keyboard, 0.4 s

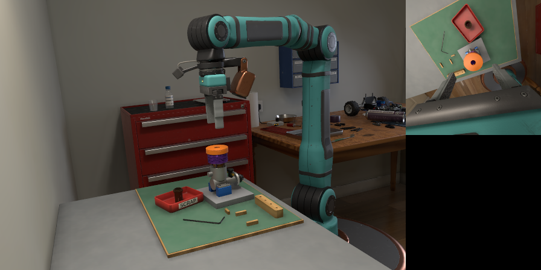R 20 148 888, 0 100 0, -20 0 98, 84. Camera 372, -2 20 98, 100 8 0

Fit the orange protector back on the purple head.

> d1 s1
